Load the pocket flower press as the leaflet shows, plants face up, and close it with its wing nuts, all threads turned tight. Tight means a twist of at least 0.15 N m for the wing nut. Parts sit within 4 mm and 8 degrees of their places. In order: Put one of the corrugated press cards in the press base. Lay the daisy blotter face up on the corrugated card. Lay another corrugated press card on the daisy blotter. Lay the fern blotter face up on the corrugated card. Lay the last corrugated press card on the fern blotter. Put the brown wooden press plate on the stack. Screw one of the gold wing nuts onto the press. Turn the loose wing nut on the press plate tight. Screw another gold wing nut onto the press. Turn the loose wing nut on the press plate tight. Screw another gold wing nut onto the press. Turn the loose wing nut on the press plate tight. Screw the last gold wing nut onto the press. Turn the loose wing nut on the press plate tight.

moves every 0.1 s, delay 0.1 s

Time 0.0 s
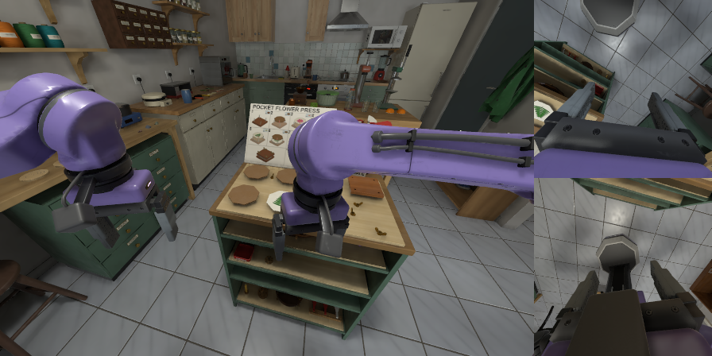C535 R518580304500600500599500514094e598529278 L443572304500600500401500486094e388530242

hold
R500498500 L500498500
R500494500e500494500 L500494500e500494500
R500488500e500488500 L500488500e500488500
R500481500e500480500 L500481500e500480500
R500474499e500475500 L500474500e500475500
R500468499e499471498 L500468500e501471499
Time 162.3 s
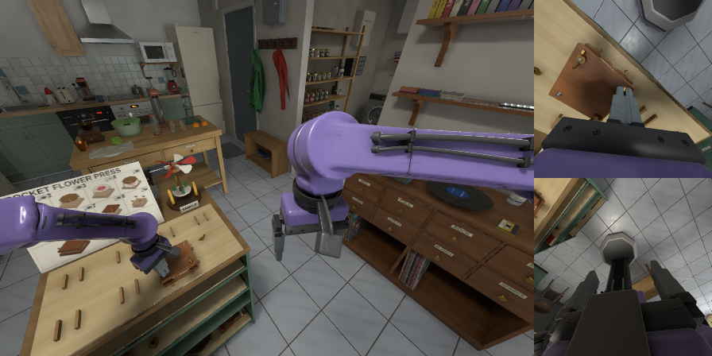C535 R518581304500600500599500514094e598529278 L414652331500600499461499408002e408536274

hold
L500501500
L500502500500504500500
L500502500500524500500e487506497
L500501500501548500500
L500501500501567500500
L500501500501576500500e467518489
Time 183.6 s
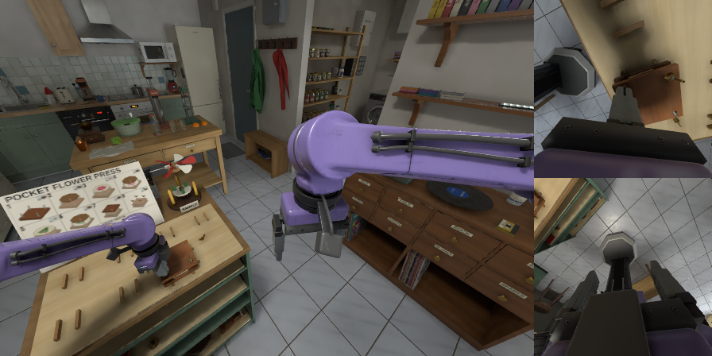C535 R518581304500600500599500514094e598529278 L414653331500600499501501600002e382557265

L501501500500580499500
L501501500500580499500
L501501499500580499500e493517496
L501501499500580499500
L501501499499580499500
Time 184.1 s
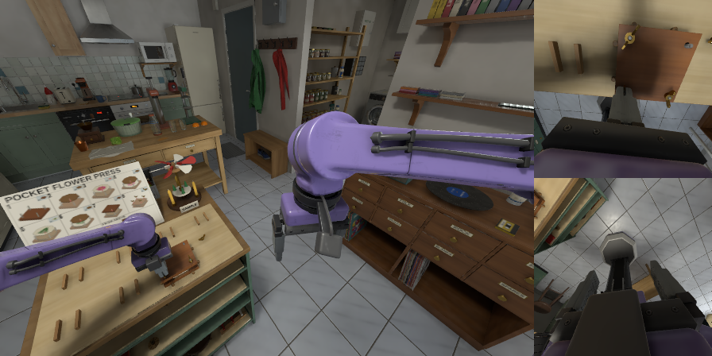C535 R518581304500600500599500514094e598529278 L414653332500600500590500543002e379564263

L501501499499579499500e495515497
L500501499499574500500
L500501499499564500500
L500501499499544500500
hold
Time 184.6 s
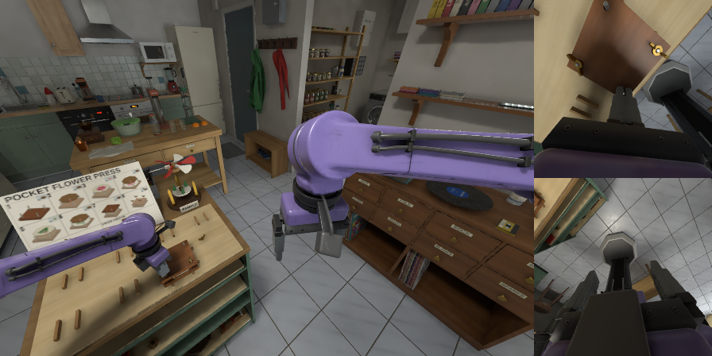C535 R518581304500600500599500514094e598529278 L414653332500600500581500441002e376570262

hold
hold
L499501499
hold
L499501499500499500540
L499501499500497500500
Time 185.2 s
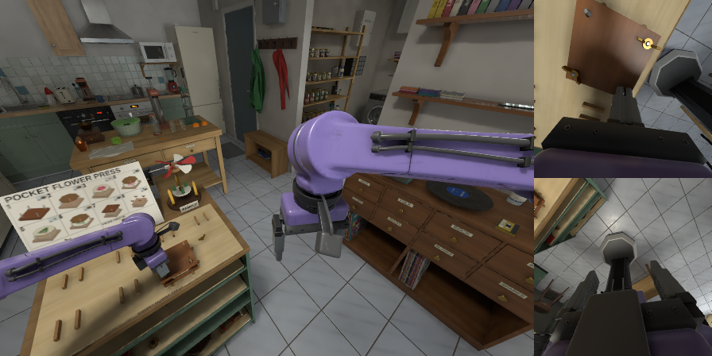C535 R518581304500600500599500514094e597529278 L414653331500600500576500435007e376570261

L499500499500488500500
L500499500500473500500
L501499500500455500500e502495502
L501499500499439501500
L501500500499429500500
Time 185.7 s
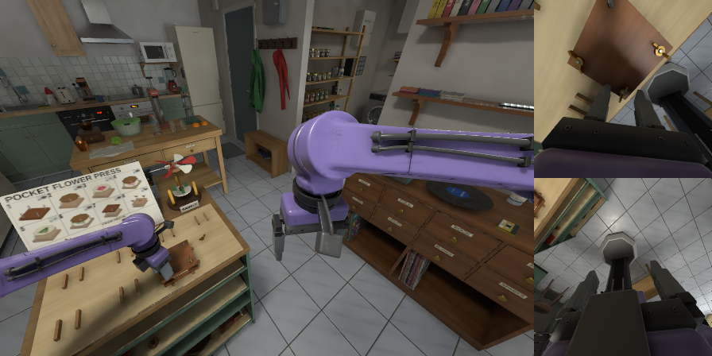C535 R518581304500600500599500514094e598529278 L414653331500600500596500472042e377568262

L500499500500423500500e505488504
L500500500500421500500
L500500500500420501500e505488503
L500500500500420501500
L500500500500420501500
